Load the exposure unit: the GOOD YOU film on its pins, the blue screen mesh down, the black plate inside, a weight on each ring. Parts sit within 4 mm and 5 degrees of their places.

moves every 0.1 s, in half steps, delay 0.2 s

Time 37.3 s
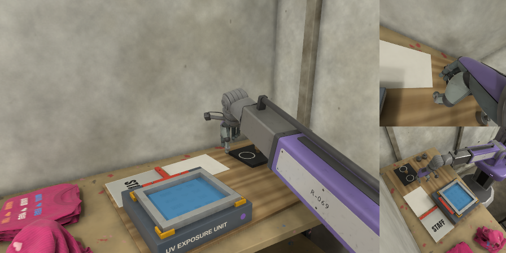C520 R531604489499600500506500600039t515518622i524573623m506573622r491531577l481532570e542559438

R580510575502532500500t500501500i500501500m500501500r500500499l501501500
R582510575500532500500t500500501i500502500
R578512572500524498500t499496501m500504501r500500501
R573516569502514498500l500500501
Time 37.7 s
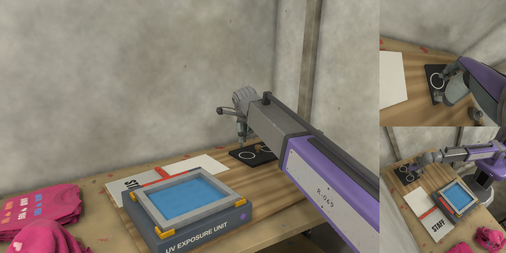C520 R548606505499600500529500596033t516524621i523571623m507571622r492531577l482532569e550561454

R561522555502506498500
R545524539
R523514520
hold
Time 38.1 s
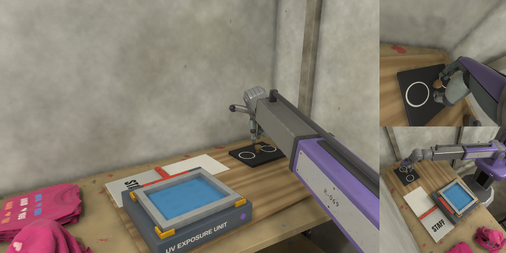C520 R562609518499600500541500591040t515520622i524575623m507575623r492531578l482532570e560564468

hold
R498498498
hold
hold
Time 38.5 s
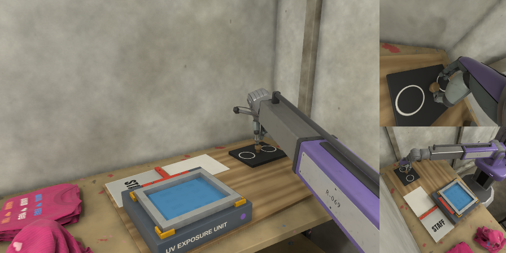C520 R567612522500600500541500591040t515520622i524575623m507575623r492531578l482532571e562566471

hold
R498498498
hold
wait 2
R502512498500502500500
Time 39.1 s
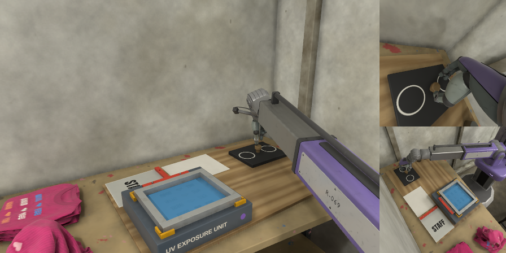C520 R566612522500600500541500591040t515520622i524575623m507575623r492531578l482532571e562566470

R502526498
R502536498
R502538498
R502534498
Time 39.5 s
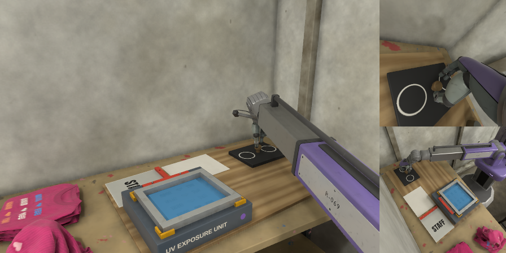C520 R566616522500600500542500591040t515520622i524575623m507575623r492531578l482532571e562568470

R500522498
R500510498
R500502498
hold
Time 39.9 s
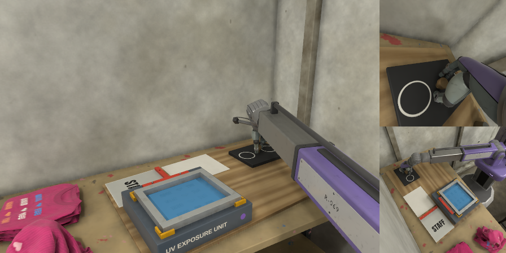C520 R566623522500600500542500591040t515520622i524575623m507575623r492531578l482532571e562575470

hold
Rt500503500i500497500m500497500
Rt500505500i500495500m500495500
hold
Rt500504500i500495500m500495500
Rt500504500i500495500m500496500
Ri500495500m500496500
